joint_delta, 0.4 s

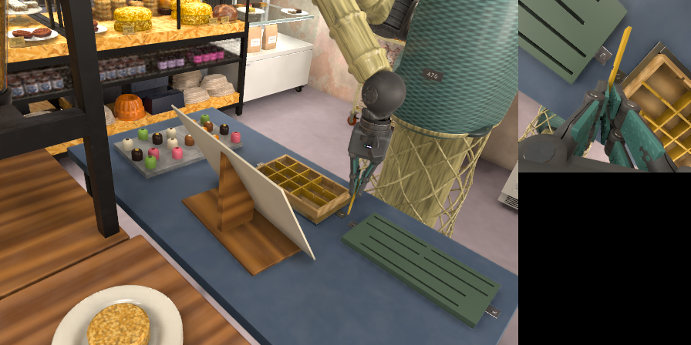R joints 119 16 48 106 -67 -54 55, 682 24 82, 0 1 -100, 27 -96 0, 3. Torso joints 659. Camera 1456 272 586, -69 -48 -54, -61 78 10

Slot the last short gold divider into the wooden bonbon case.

R530543447535501529635497
